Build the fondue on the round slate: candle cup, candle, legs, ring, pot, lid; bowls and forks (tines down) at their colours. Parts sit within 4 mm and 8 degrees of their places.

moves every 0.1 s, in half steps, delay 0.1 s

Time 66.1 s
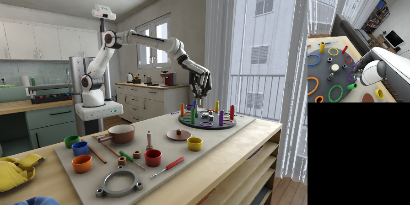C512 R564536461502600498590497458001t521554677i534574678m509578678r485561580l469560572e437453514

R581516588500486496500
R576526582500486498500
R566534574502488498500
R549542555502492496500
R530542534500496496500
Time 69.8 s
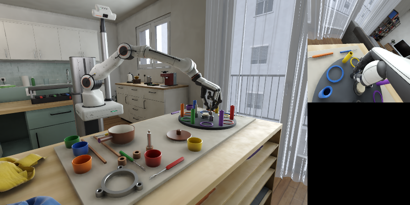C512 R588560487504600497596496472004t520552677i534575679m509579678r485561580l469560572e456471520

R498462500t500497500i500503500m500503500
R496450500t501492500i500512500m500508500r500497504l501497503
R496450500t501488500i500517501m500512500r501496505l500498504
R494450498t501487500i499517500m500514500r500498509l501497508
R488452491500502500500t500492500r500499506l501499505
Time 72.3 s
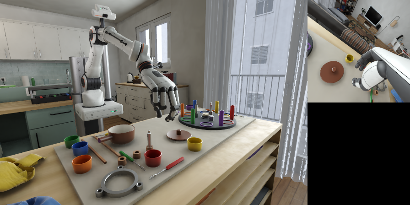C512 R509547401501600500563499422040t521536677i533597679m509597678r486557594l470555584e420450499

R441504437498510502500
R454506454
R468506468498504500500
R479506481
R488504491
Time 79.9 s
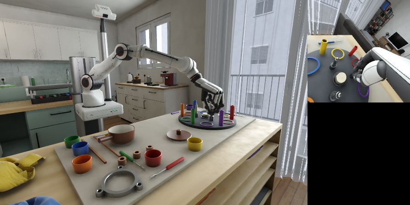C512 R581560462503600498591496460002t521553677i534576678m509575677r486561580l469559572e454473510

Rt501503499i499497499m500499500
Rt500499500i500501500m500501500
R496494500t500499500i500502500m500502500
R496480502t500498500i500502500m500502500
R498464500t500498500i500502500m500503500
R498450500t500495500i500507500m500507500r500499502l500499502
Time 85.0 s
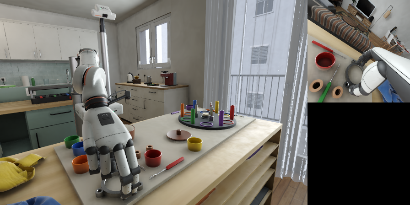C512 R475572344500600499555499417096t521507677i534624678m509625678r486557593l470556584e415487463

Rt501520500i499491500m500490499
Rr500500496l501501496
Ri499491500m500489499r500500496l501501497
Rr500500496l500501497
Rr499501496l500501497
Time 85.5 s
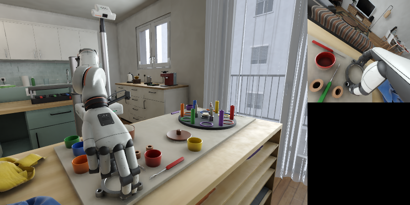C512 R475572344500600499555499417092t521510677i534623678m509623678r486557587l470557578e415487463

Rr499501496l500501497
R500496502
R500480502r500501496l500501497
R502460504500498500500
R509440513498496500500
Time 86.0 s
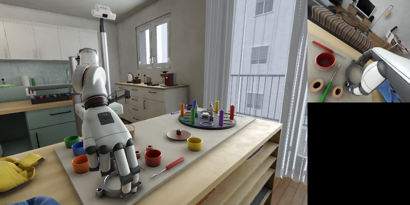C512 R475571344500600499555499417092t522509677i534623678m509623678r486559582l469559574e415487463

R520432529500492500500t500519499m500490499r500502498l500500499
R541438556500488500500
R558448579500486500500
R567462594500484500500
R571470596502480500500
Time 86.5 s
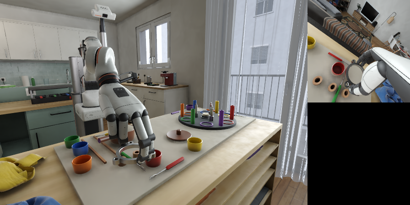C512 R486556357500600498563498423092t521510677i534623678m509623678r486560580l469559572e416474471

R571478596502478502500
R575480598502476500500
R573482598502476500500
R573482600502476500500
R571484598502474500500
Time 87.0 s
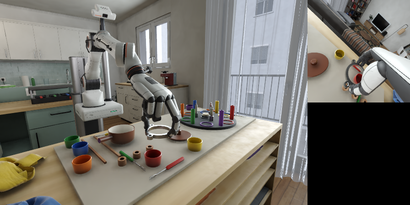C512 R506551383500600498578499437092t521510677i534623678m509623678r486560580l469559572e421462483

R573484598502472498500
R571484596502474498500
R575484598502474498500
R573482598502474500500
R569484596502472500500
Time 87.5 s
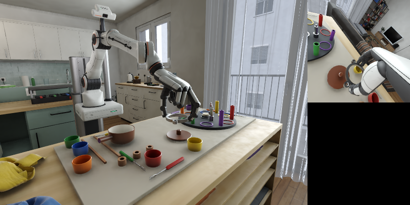C512 R527547410500600498591499459092t521510677i534623678m509623678r486560580l469559572e426457493

R571482598502472498500
R571484594502474498500
R573482598502476498500
R573484598502476500500
R571484598502476500500
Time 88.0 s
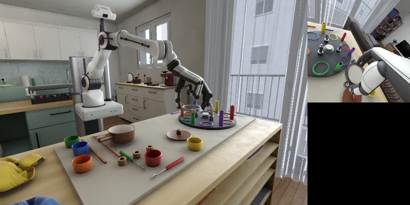C512 R547544436500600498598500482092t521510677i534623678m509623678r486560580l469559572e433458500

R571484596502478498500
R571484596502480498500
R571488596502480498500
R567494592500484498500
R562500585500486498500
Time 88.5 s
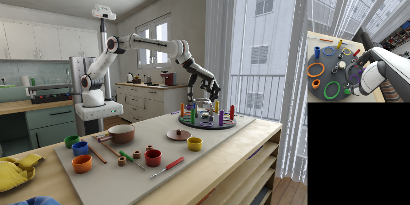C512 R567541462500600499600500503092t521510677i534623678m509623678r486560580l469559572e443463505

R549508567502490498500
R535516548502492498500
R519520527
R507520514
R500510502
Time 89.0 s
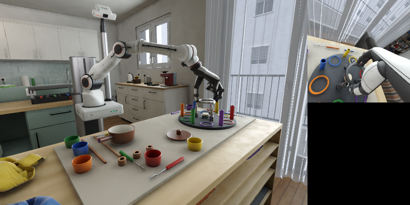C512 R578545476500600499599500510092t521510677i534623678m509623678r486560580l469559572e451470510

hold
R496496498500500498500
R496496500
hold
hold
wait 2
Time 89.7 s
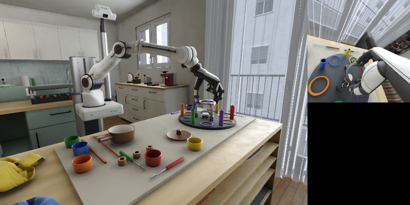C512 R578547476501600499599499510092t521510677i534623678m509623678r486560580l469559572e451470510

R494494500
hold
R496496500
hold
hold
hold
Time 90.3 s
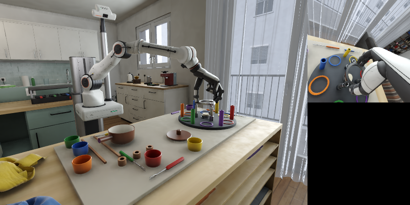C512 R578546476501600499599499510092t521510677i534623678m509623678r486560580l469559572e451470510

R498502502
R498506502
R496508500
R496504500
R498504500
R498506502
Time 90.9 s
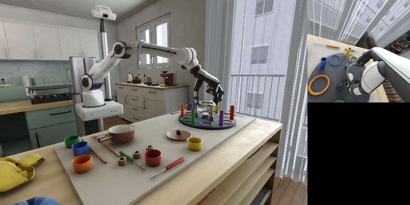C512 R578549476501600499599500510092t521510677i534623678m509623678r486560580l469559572e451470509

R498508500
R496504500
hold
hold
hold
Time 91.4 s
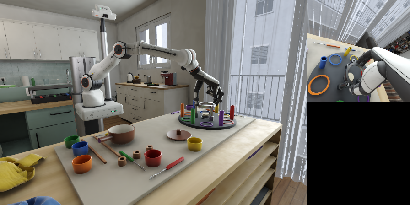C512 R578550476501600499599499510092t521510677i534623678m509623678r486560580l469559572e452470509

Rt500509500i500496500m500495500
Rt499500500i500499500m500499500
Rt500499500i500501500m500501500
Rt500499500i500502500m500502500
Rt500499500i500503500m500502500
R498494502t500498500i500503500m500503500
R498480502t500492500i500508500m500508500r500500504l501498503
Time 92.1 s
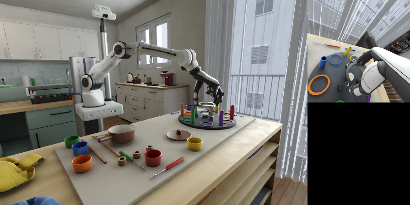C512 R578550476501600499599499510098t521507677i534626678m509626678r486560580l469559572e452471509

R498462500r500498505l501496505
R498456500r500496506l501498507
R496462500r500498508
R496476500r500500506l501500503
Rr500500506l500500502
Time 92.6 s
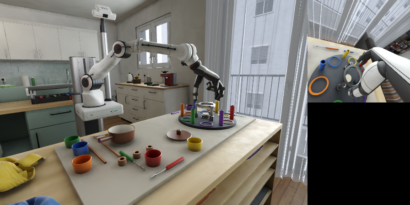C512 R578542476501600499599499510113t521499677i534633678m509633678r486557589l469556580e451469510

Rl500500502
R498498502r500500503l500500502
Rl501500503
hold
B500502500
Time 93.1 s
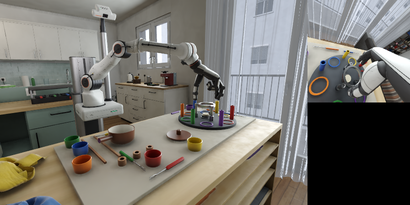C512 R578542476501600499599499510113t521499677i534633678m509633678r486557594l470556583e451469510

B501509500
B503520500
B504531500
B505540500
B506549499
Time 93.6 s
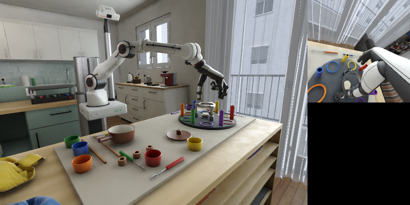C512 R587542481501600499599499510113t521499677i534633678m509633678r486557594l470556584e458469513

B507555499
B507560500
B508564500
B508567499
B508567499
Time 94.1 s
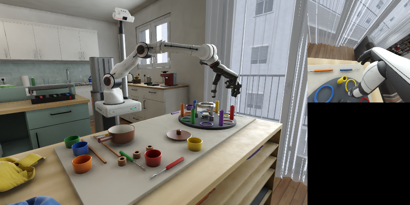C512 R615542495501600499600499510113t521499677i534633678m509633678r486557594l470556584e485469527

B508566500
B508561500
R494494498500500500500 B507558499
R496498500 B506551499
B506545500
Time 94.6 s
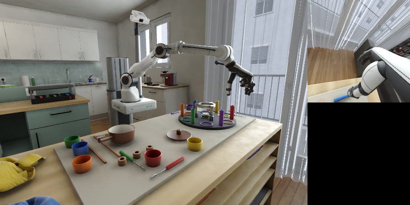C512 R645542510500600499600500510113t521499677i534633678m509633678r486557594l470556584e515469543

B505535500
B503526500
B502515500
hold
hold
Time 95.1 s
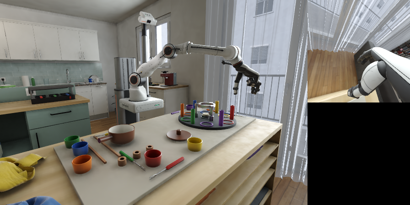C512 R658542517500600499600500510113t521499677i534633678m509633678r486557594l470556584e531469551

hold
hold
hold
hold
hold
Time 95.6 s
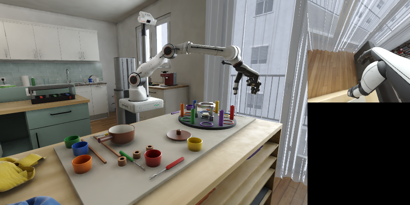C512 R658542517500600499600500510113t521499677i534633678m509633678r486557594l470556584e531469551

R478496491500504500500t500496500i500504500m500505500
R459496480500510500500t500490500i500510500m500510500
R436496467500516500500t500487499i500512500m500514500
R420500458500520500500
R403502447500528500500i500504499
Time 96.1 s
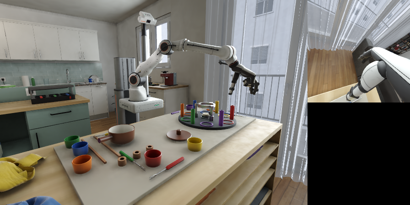C512 R648542512500600499600500501136t521487676i534646678m509646678r486557594l470556584e525462552

R395500444500534500500
R391500442500538502500
R389502442500542502500i500504499
R389504440500544502500
R391504442500546504500
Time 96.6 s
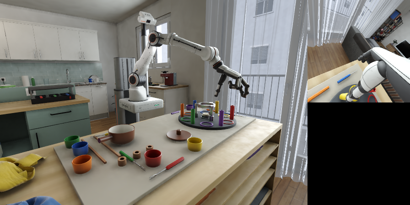C512 R620543496502600500594498466136t521486676i534646678m509648678r486557594l470556584e506446555

R393502442498548504500
R389502440498552504500
R391502440500554504500
R389504438500556504500
R391502438498556504500
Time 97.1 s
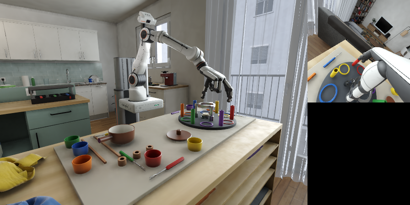C512 R591545481502600501568499427136t521486676i534648677m509648678r486557594l470556584e492439560

R389502438498558504500
R391502438498558504500
R389504438498558504500
R389502438498560504500
R389502438498560504500
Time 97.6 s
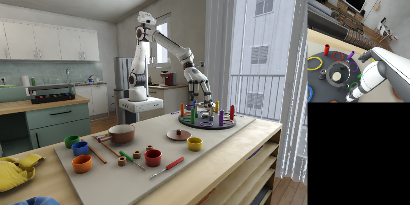C512 R561546465502600500521500402136t521486676i534648677m509648678r486557594l470556584e484436562

R389502436498560504500
R389502438500560504500
R389502438500560504500
R391502438498558504500
R393504438498554504500
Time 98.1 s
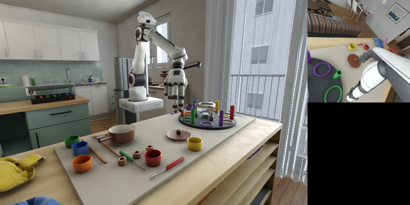C512 R532547449502600500467501406136t521485676i534648677m509648678r486557594l470556584e483437557

R391504438500554504500
R391502438500552504500
R389502438498552504500
R389504438498548504500
R391504438500546504500
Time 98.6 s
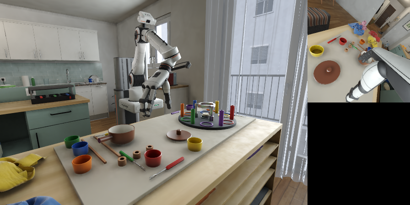C512 R503549433502600500427501432136t521485676i534648677m509648678r486557594l470556584e482441545

R391504438500544502500
R391508440498540502500
R395512442498534502500
R409516449500528502500
R424518458500524502500
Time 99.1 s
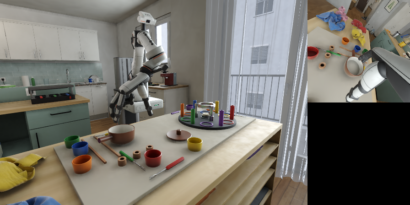C512 R474551417502600500407502462136t521485676i534648677m509648678r486557594l470556584e479450529

R445522471498516502500
R467522482498508504500
R482520491498504504500
R494512498498502502500
R498502502
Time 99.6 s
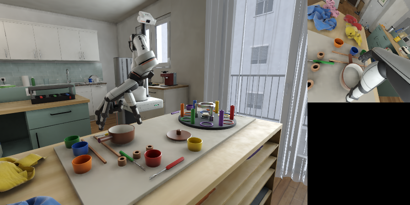C512 R463557411501600500404501473136t521485676i534648677m509648678r486557594l470556584e476457520

hold
hold
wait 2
R502498502
R504498502
hold
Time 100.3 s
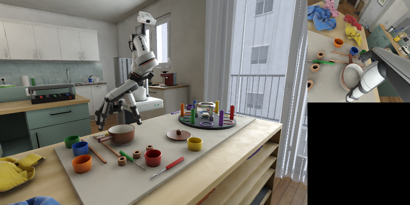C512 R463557411500600499404500473136t521485676i534648677m509648678r486557594l470556584e476457520

hold
hold
R500508502500502500500t500509501i500492501m500495500
R500520502t500514501i500487501m500489500
R500524502500502500500t500514501i500487500m500488500
R500520502t500511500i500490500m500488500
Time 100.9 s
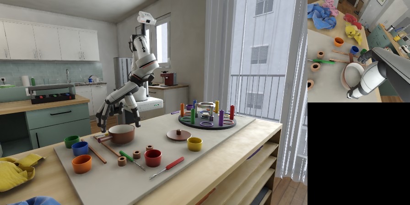C512 R464560411500600500403500474121t521497677i534637678m509640678r486557594l470556584e476458519

R500514502t500504500i500491500m500488500
R500510502t500498500i500499500m500495500
R500506502t500506500i500498500m500499500
R500504502t501522501i499493501m500495500r499500497l500500498
Rt501535499i499486501m500488499r500500496l501500496
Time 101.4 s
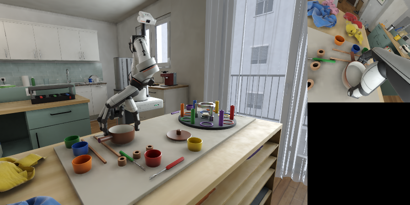C512 R464564410500600500403500474109t521501677i534631678m509631678r486557594l470556584e477460518

Rt502536499i499483501m500485499r500500496
Rt502535498i499482500m500483498r500500496l501501496
Rr500500496l501501497
Rr500500496l501501497
Rr500501496l500501497
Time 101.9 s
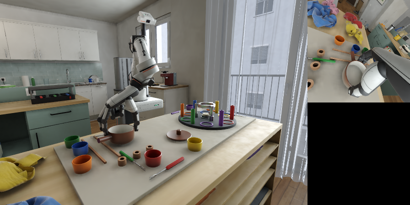C512 R464564410500600499403500474105t521504677i534630678m509631678r486557587l470557578e477460518

R500496502
R500480502t501533499m499484499r499501496l500501497
R504462504500498500500
R519448513498492500500t501532499i498483501m500485499r499501497l500501497
R539444524498488500500
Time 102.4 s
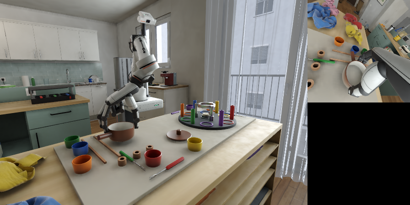C512 R464559411501600500404500473105t521504677i534630678m509631678r486558582l470559574e476458519

R560450537500482502500t501533499r500502498
R574460546500478502500t501534498i499482501m500484499
R583468553500476500500
R585472553500472498500t501535498r500502499
R583474553502470498500
